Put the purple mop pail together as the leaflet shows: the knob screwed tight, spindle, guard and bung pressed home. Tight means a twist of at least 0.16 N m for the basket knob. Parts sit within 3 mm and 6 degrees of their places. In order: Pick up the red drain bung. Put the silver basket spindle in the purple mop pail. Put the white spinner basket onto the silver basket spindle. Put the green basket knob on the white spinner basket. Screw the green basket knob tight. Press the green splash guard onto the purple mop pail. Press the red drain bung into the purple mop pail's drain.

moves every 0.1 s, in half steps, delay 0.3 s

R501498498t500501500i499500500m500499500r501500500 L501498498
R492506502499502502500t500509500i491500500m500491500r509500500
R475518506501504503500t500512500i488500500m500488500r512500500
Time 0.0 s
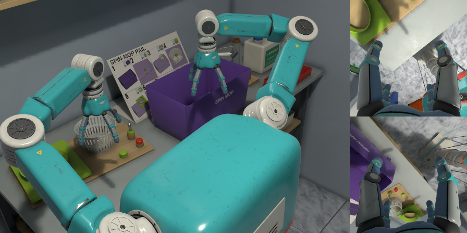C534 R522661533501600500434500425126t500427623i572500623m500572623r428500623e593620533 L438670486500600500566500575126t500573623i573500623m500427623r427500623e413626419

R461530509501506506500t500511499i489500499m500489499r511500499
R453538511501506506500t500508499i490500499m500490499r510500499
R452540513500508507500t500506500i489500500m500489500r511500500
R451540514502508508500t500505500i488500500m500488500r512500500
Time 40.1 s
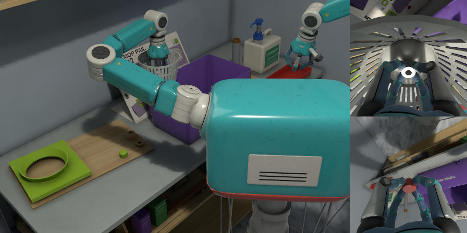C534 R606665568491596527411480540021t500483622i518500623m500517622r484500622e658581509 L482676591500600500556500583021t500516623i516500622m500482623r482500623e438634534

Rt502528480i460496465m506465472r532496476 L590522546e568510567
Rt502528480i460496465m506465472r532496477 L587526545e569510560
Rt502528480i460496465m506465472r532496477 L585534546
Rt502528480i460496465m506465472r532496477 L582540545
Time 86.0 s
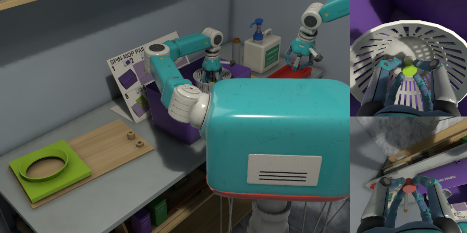C534 R606665569491596526411480540021t500483622i518500622m500517622r483500622e658580509 L533706620500600500544500410030t500522622i521500622m500479622r478500622e479652571

Rt502528481i460495466m510466474r529494481 L449410478500474500500t500524500i526500500m500473500r474500500
Rt502527481i460495465m510466474r529494480 L433424470500474500500i518500500m500482500r482500500
Rt502527481i460495465m510466474r529494480 L420440465500474500500e434466457
Rt502528481i460495466m510466474r529494481 L411458460500474500500
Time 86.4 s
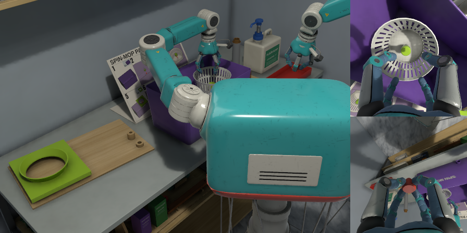C534 R606665569491596526411480540021t500483622i518500623m500517622r483500622e658580509 L529688618500600500555500416072t500544623i541500623m500459623r459500623e476642569

Rt502528481i460495466m510466474r529494481 L408472457498474501500r498500500
Rt502528481i460495466m510466474r529494481 L404484454498474501500
Rt502527481i460495465m510466474r529494480 L403494452500474500500
Rt502527481i460495465m510466474r529494480 L403500452500474500500
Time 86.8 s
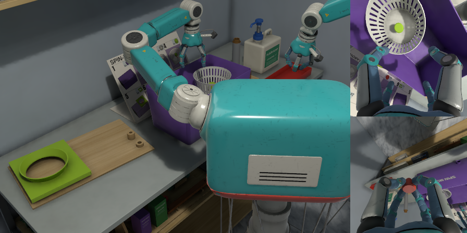C534 R606665568491596526411480540021t500483622i518500622m500517622r483500622e658581509 L512675611500600501570500429104t500559623i558500624m500442623r442500623e462635560

Rt502528481i460495466m510466474r529494481 L405504451500474500500
Rt502528481i460495466m510466474r529494481 L405508451500474500500
Rt502528481i460495466m510466474r529494481 L406512449500474500500
Rt502527481i460495465m510466474r529494480 L406514449500474500500
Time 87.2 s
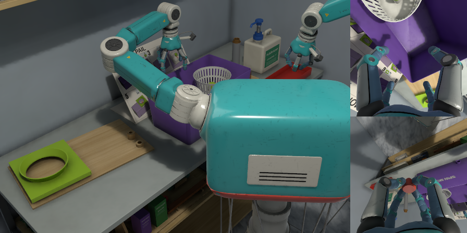C534 R606665568491596526411480540021t500483622i518500622m500517622r483500622e658581509 L489674599500600500584500446104t500559623i559500623m500441623r441500623e446634545

Rt502527481i460495465m510466474r529494480 L408516448500476500500
Rt502528481i460495466m510466474r529493481 L410518447498476501500
Rt502528481i460495466m510466474r529493481 L412518446498474501500
Rt502528481i460495466m510466474r529493481 L409520445500474500500
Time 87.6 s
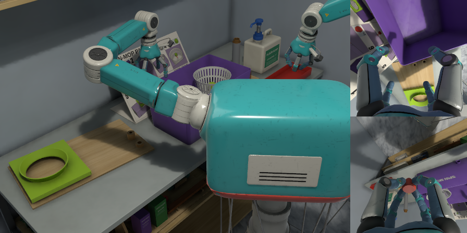C534 R606665568491596526411480540021t500483622i518500622m500517622r483500622e658581509 L468677588500600501593500464104t500559623i559500623m500441623r441500623e435634527

Rt502527481i460495465m510466474r529493480 L409522445500474500500
Rt502527481i460495465m510466474r529493480 L411522445500474500500
Rt502528481i460495466m510466474r529493481 L413522444500474500500
Rt502528481i460495466m510466474r529493481 L413522444500474500500e501494436
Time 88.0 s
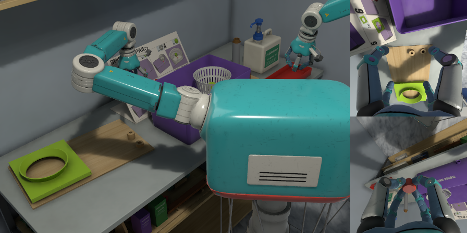C534 R606665568491596526411480540021t500483622i518500623m500517622r483500622e658581509 L451681578500600500598500480104t500559623i559500623m500441623r441500623e430631508

Rt502528481i460495466m510466474r529493481 L414522441500474500500
Rt502527481i460495465m510466474r529493480 L415524443500474500500
Rt502527481i460495465m510466474r529493480 L416526440500474500500
Rt502528481i460495466m510466474r529493481 L416524440500476500500
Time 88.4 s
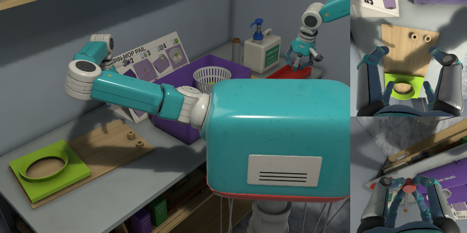C534 R606665568491596527411480540021t500483622i518500623m500517622r483500622e658581509 L430687564500600500600500502104t500559623i559500623m500441623r441500623e430629493

Rt502528481i460495466m510466474r529493481 L417524438500476500500
Rt502528481i460495466m510466474r529493481 L419524437500474500500
Rt502527481i460495465m510466474r529493480 L418524435500474500500
Rt502527481i460495465m510466474r529493480 L419524437500474500500
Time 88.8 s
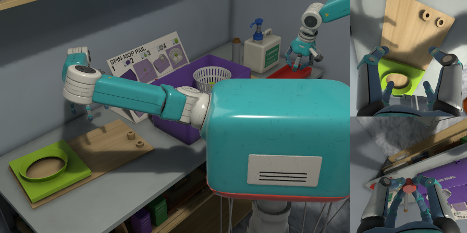C534 R606665568491596527411480540021t500483622i518500622m500517622r483500622e658581509 L414692553500600501598500519104t500559623i559500623m500441623r441500623e432627483

Rt502528481i460495466m510466474r529493481 L420526436500474500500e499510492
Rt502528481i460495466m510466474r529493481 L421526434500476500500
Rt502528481i460495466m510466474r529493481 L423526433500478500500
Rt502527481i460495465m510466474r529493480 L429530435498484501500
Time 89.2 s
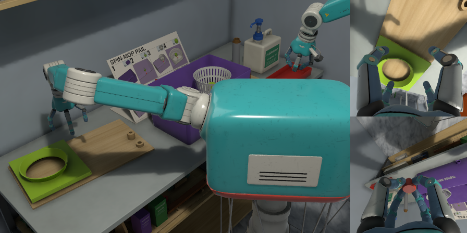C534 R606665568491596527411480540021t500483622i518500622m500517622r483500622e658581509 L393699537500600500592499540104t500559623i559500623m500441623r441500623e434626479

Rt502527481i460495465m510466474r529493480 L434536437500490500500
Rt502528481i460495466m510466474r529493481 L447534449500494500500
Rt502528481i460495466m510466474r529493481 L463526464
Rt502528481i460495466m510466474r529493481 L481514480
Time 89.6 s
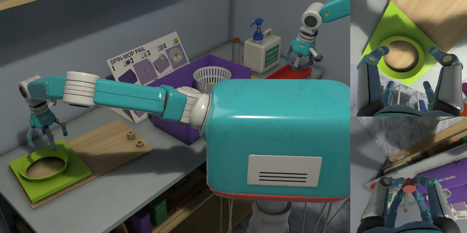C534 R606665568491596527411480540021t500483622i518500622m500517622r483500622e658581509 L377705522501600500585499553104t500559623i559500623m500441623r441500623e432629479

Rt502527481i460495465m510466474r529493480
Rt502527481i460495465m510466474r529493480
Rt502528481i460495466m510466474r529493481
Rt502528481i460495466m510466474r529493481
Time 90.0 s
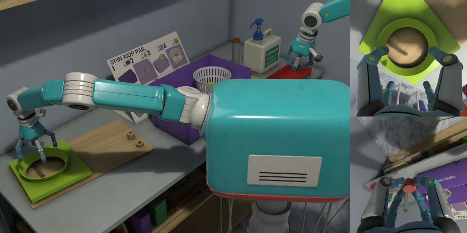C534 R606665568491596527411480540021t500483622i518500622m500517622r483500622e658581509 L371710515501600500584499554104t500559623i559500623m500441623r441500623e431632482

Rt502528481i460495465m510466474r529493480
Rt502527481i460495465m510466474r529493480
Rt502527481i460495465m510466474r529493480
Rt502528481i460495466m510466474r529493481
Rt502528481i460495466m510466474r529493481
Rt502528481i460495465m510466474r529493480
Rt502527481i460495465m510466474r529493480 L500500500
Rt502527481i460495465m510466474r529493480
Rt502528481i460495466m510466474r529493481
Rt502528481i460495466m510466474r529493481
Rt502528481i460495465m510466474r529493480
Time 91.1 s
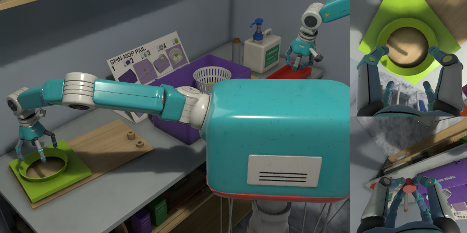C534 R606665568491596527411480540021t500483622i518500622m500517622r483500622e658581509 L371711515500600500584500554104t500559623i559500623m500441623r441500623e431632483

Rt502527481i460495465m510466474r529493480 L500504500
Rt502527481i460495465m510466474r529493480 L500520504
Rt502528481i460495466m510466474r529493481 L499540509
Rt502528481i460495466m510466474r529493481 L500556515
Rt502528481i460495465m510466474r529493480 L498562516
Rt502527481i460495465m510466474r529493480 L498554512501500502500
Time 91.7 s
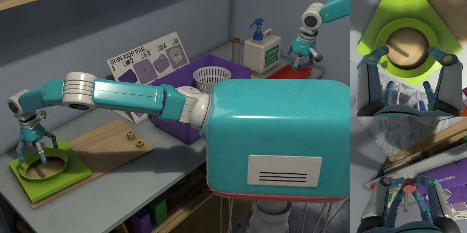C534 R606665568491596527411480540021t500483622i518500622m500517622r483500622e658581509 L371713516500600500584500554104t500559623i559500623m500441623r441500623e430633484

Rt502527481i460495465m510466474r529493480 L500542504
Rt502528481i460495466m510466474r529493481 L500538500
Rt502528481i460495466m510466474r529493481 L500536500t500506500i506500500m500494500r494500500
Rt502528481i460495465m510466474r529493480 L500534500t500510500i510500500m500489500r490500500
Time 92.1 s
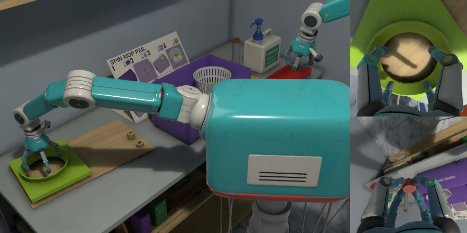C534 R606665568491596527411480540021t500483622i518500622m500517622r483500622e658581509 L370726519500600500584500554104t500559623i559500623m500441623r441500623e428636492

Rt502527481i460495465m510466474r529493480 L500528500
Rt502527481i460495465m510466474r529493480 L499514498i506500499
Rt502528481i460495466m510466474r529493481 Li505500499r496500499
Rt502528481i460495466m510466474r529493481 Lt500503500i506500499
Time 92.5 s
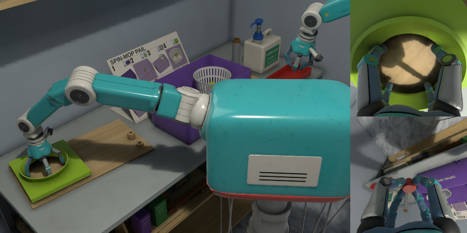C534 R606665568491596527411480540021t500483622i518500622m500517622r483500622e658581509 L370734519500600500584500554119t500566623i565500624m500434624r434500624e428638501

Rt502528481i460495465m510466474r529493480 Lt500504499i507500498m500496498
Rt502527481i460495465m510466474r529493480 Lr495500498
Rt502527481i460495465m510466474r529493480 Lt500505498i507500497m500495498
Rt502528481i460495466m510466474r529493481 Lm500494498r494500498
Rt502528481i460495466m510466474r529493481 Lt500506498i508500497
Rt502528481i460495465m510466474r529493480 Lt500506497i509500496m500493497r493500497
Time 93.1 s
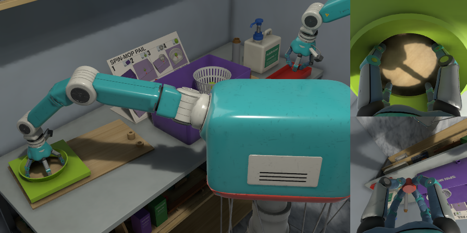C534 R606665568491596527411480540021t500483622i518500622m500517622r483500622e658581509 L370735518500600500584500554120t500567624i566500625m500433624r433500624e427640504

Rt502527481i460495465m510466474r529493480 Lt500507497
Rt502527481i460495465m510466474r529493480 L503494501i510500495m500492497r492500497
Rt502528481i460495466m510466474r529493481 L505474502t500508497i511500495m500491497
Rt502528481i460495466m510466474r529493481 L511448506t500509497i512500495r491500497
Rt502528481i460495465m510466474r529493480 L527424512t500510496i513500495m500490496e510460426
Rt502527481i460495465m510466474r529493480 L541412524500498500500i514500495r490500496
Rt502527481i460495465m510466474r529493480 L554414535
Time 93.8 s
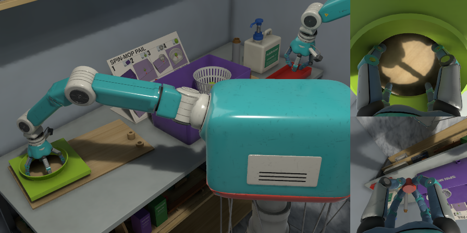C534 R606665569491596526411480540021t500483622i518500622m500517622r483500622e658581509 L371732519500600500584500554120t500566624i565500624m500433624r433500624e428638501

Rt502528481i460495466m510466474r529493481 L568422547500498500500i515500494m500489496r490500496
Rt502528481i460495466m510466474r529493481 L573432549t500510497r489500496
Rt502528481i460495465m510466474r529493480 L579438551500498500500i516500493m500488495
Rt502527481i460495465m510466474r529493480 L581444552500496500500r489500495
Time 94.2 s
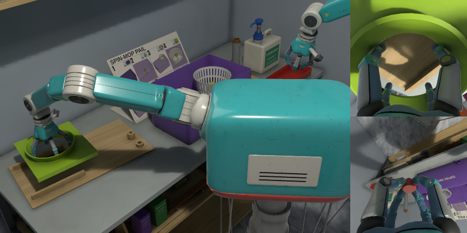C534 R606665568491596527411480540021t500483622i518500622m500517622r483500622e658581509 L381715525500600500583500555119t500566623i566500624m500433624r433500624e431629486

Rt502527481i460495465m510466474r529493480 L584450553i517500493r489500495
Rt502528481i460495466m510466474r529493481 L586454552502498499500m500488495r488500495e506492493
Rt502528481i460495466m510466474r529493481 L586456552502498499500i518500492m500487494r488500494e502498499
Rt502528481i460495465m510466474r529493480 L586458554501496497500r487500494
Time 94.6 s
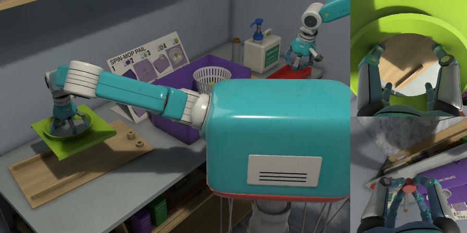C534 R606665568491596527411480540021t500483622i518500622m500517622r483500622e658581509 L395704535499600499582501557120t500566624i566500624m500433624r433500624e435623481

Rt502527481i460495465m510466474r529493480 L587462556i518500491
Rt502527481i460495465m510466474r529493480 L586464554500498500500i519500491m500486493r486500494
Rt502528481i460495466m510466474r529493481 L588466554500498500500
Rt502528481i460495466m510466474r529493481 L590468553i520500490m500485493r485500493
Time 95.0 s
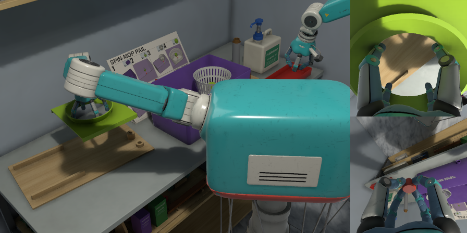C534 R606665568491596527411480540021t500483622i518500622m500517622r483500622e658581509 L417694549499600500581500559120t500566624i566500624m500433624r433500624e436621481

Rt502528481i460495465m510466474r529493480 L591470555502498499500m500484493
Rt502527481i460495465m510466474r529493480 L589470555502496499500i521500490r484500493
Rt502527481i460495465m510466474r529493480 L591472555i522500490m500483493
Rt502528481i460495466m510466474r529493481 L591474555499498498500t500510496i522500489r483500493
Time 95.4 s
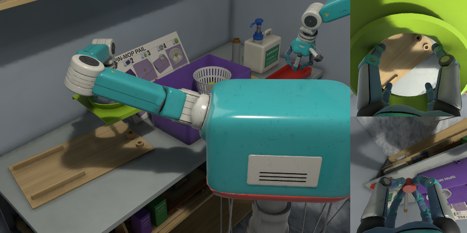C534 R606665568491596527411480540021t500483622i518500622m500517622r483500622e658581509 L433689560499600500580501559120t500566624i566500624m500434624r433500624e434623488

Rt502528481i460495466m510466474r529493481 L591476555i522500489m500482493
Rt502528481i460495465m510466474r529493480 L591478555500498500500i523500488m500482492
Rt502527481i460495465m510466474r529493480 L593480554502496499500r483500492e513534597
Rt502527481i460495465m510466474r529493480 L592482552i524500488e527524597
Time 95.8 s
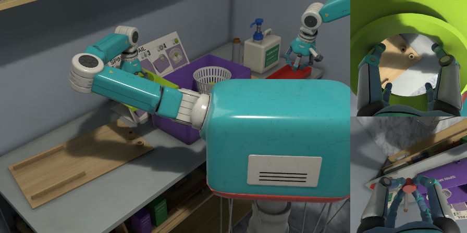C534 R606665568491596527411480540021t500483622i518500622m500517622r483500622e658581509 L456683574500600500579501561120t500566624i566500624m500433624r433500624e431629503

Rt502528481i460495466m510466474r529493481 L593482554500498500500m500482491r482500491e536522600
Rt502528481i460495466m510466474r529493481 L595484553500498500500i525500487e548520601
Rt502528481i460495465m510466474r529493480 L595486553
Rt502527481i460495465m510466474r529493480 L594488551502498499500i526500486r481500491
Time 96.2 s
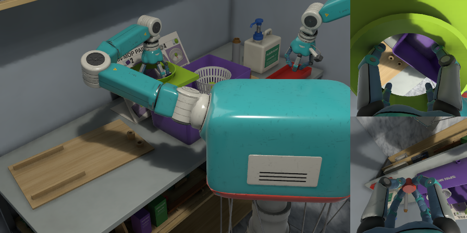C534 R606665568491596527411480540021t500483622i518500622m500517622r483500622e658581509 L476679586500600500578500563121t500566624i566500624m500432624r433500624e433637525

Rt502527481i460495465m510466474r529493480 L594490551m500481490
Rt502528481i460495466m510466474r529493481 L594494551500498500500r480500491e575500574
Rt502528481i460495466m510466474r529493481 L596498550500498500500i527500485r480500490e581494567
Rt502528481i460495465m510466474r529493480 L596500550502498499500m500480490
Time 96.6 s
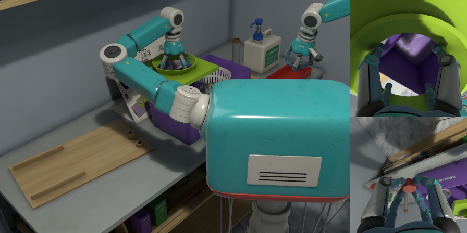C534 R606665568491596527411480540021t500483622i518500622m500517622r483500622e658581509 L494677597499600500577500564121t500566624i567500624m500432624r433500624e445640546

Rt502527481i460495465m510466474r529493480 L595506549501498497500i528500485r480500490
Rt502527481i460495465m510466474r529493480 L589518545m500479490
Rt502528481i460495466m510466474r529493481 L578524540i528500484r479500489
Rt502528481i460495466m510466474r529493481 L558524528i528500484m500479489
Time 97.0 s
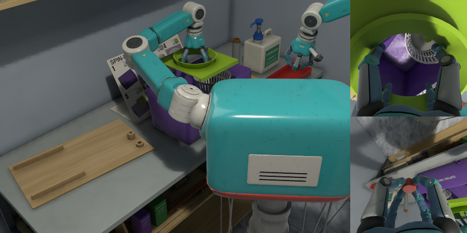C534 R606665568491596527411480540021t500483622i518500622m500517622r483500622e658581509 L517677610499600500576501566120t500566624i567500624m500433624r433500624e462640562

Rt502527481i460495465m510466474r529493480 L536518517m500479489
Rt502527481i460495465m510466474r529493480 L516508506i529500483
Rt502528481i460495466m510466474r529493481 Lm500478489r478500489
Rt502528481i460495466m510466474r529493481 Li530500482
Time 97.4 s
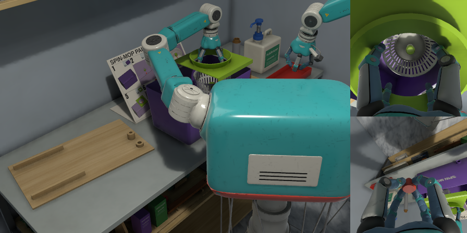C534 R606665569491596526411480540021t500483622i518500622m500517622r483500622e658581509 L532683618500600500575501566120t500566624i567500624m500433624r433500624e479643570

Rt502527481i460495465m510466474r529493480 Lr477500488
Rt502527481i460495465m510466474r529493480 Lm500477488
Rt502528481i460495465m510466474r529493480 Li531500482
Rt502528481i460495466m510466474r529493481
Rt502527481i460495466m510466474r529493481 Li532500481r477500487
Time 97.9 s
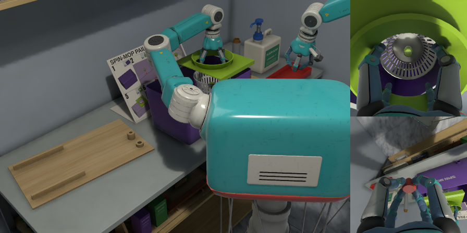C534 R606665569491596526411480540021t500483622i518500622m500517622r483500622e658581509 L533684619500600500575500566120t500566624i567500624m500432624r432500624e481644571

Rt502527481i460495465m510466474r529493480 L500500500r476500487
Rt502528481i460495465m510466474r529493481 L499512503500498500500i532500480m500476487
Rt502528480i460495465m510466474r529493480 L497522503
Rt502527481i460495465m510466474r529493480 L496524502i533500480r475500487
Rt502527481i460495465m510466474r529493480 L500522500
Rt502528481i460495466m510466474r529493481 L502522499i534500479r475500486
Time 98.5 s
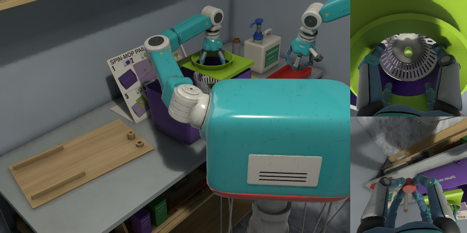C534 R606665568491596526411480540021t500483622i518500622m500517622r483500622e658581509 L533686619500600500575500566121t500566624i567500624m500432624r433500624e481644571

Rt502528481i460495466m510466474r529493481 L501522497m500475486r474500486
Rt502527481i460495465m510466474r529493480 L499522498
Rt502527481i460495465m510466474r529493480 L499522498i534500478
Rt502528481i460495465m510466474r529493480 L497526499
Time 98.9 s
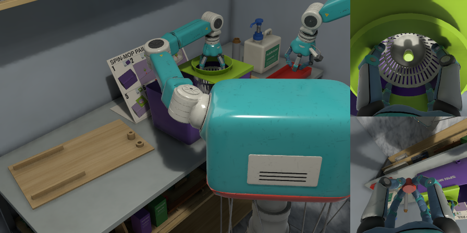C534 R606665568491596526411480540021t500483622i518500622m500517622r483500622e658581509 L533692620500600500575500566121t500566624i567500624m500432624r433500624e480647571

Rt502528481i460495466m510466474r529493481 L497532499r474500485
Rt502527481i460495466m510466474r529493481 Li534500477m500474486
Rt502527481i460495465m510466474r529493480 L500532500i535500477
Rt502528481i460495465m510466474r529493481 L500532500r473500485
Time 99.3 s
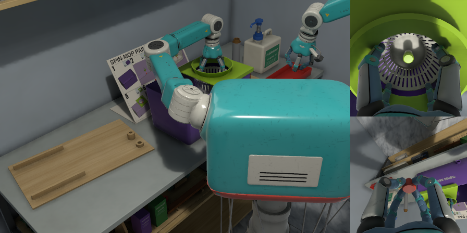C534 R606665568491596527411480540021t500483622i518500622m500517622r483500622e658581509 L533694620500600501575499566121t500566624i567500624m500432624r432500624e480649571

Rt502528480i460495465m510466474r529493480
Rt502527481i460495465m510466474r529493480 Li536500477
Rt502527481i460495465m510466474r529493480 Li536500476r473500484
Rt502527481i460495466m510466474r529493481
Rt502528481i460495466m510466474r529493481 Li533500476
Rt502528480i460495465m510466474r529493480 Li530500477m500475485
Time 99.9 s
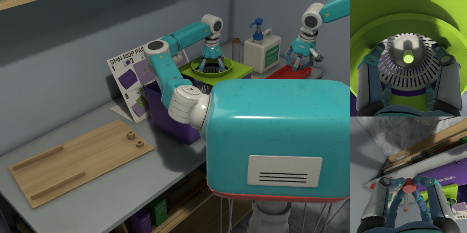C534 R606665568491596527411480540021t500483622i518500622m500517622r483500622e658581509 L533694619500600501575499566121t500566624i568500624m500431624r432500624e480649571

Rt502527481i460495465m510466474r529493480 Li527500479r472500484
Rt502527481i460495465m510466474r529493480 Li524500481
Rt502527481i460495466m510466474r529493481 Li520500483
Rt502528481i460495466m510466474r529493481 Li517500484r472500483
Rt502528480i460495465m510466474r529493480 Li513500485
Rt502527481i460495465m510466474r529493480 Li511500486
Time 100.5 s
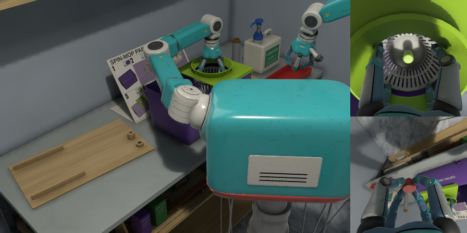C534 R606665568491596527411480540021t500483622i518500622m500517622r483500622e658581509 L533694619501600500575499566120t500565624i573500624m500431623r432500624e479649571

Rt502527481i460495465m510466474r529493480 L500530500499498503500r471500483
Rt502527481i460495466m510466474r529493481 L500526500i521500490m500475486
Rt502528481i460495466m510466474r529493481 L500514500t500513496i523500492
Rt502528481i460495465m510466474r529493481 L499504498i524500492
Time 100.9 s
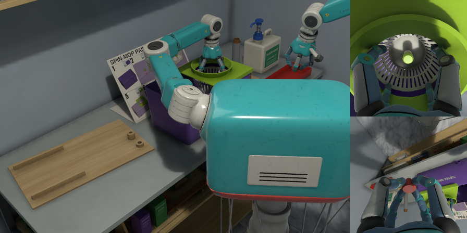C534 R606665568491596527411480540021t500483622i518500622m500517622r483500622e658581509 L533694620501600501575499566120t500564624i563500621m500431623r432500624e479649571

Rt502527481i460495465m510466474r529493480 L499492498i526500492
Rt502527481i460495465m510466474r529493480 L499486498t500512495i526500492r470500483
Rt502528481i460495465m510466474r529493480 Li527500491
Rt502528481i460495466m510466474r529493481 L501486497t500513495i527500490r470500482
Rt502527481i460495465m510466474r529493480 Li527500488
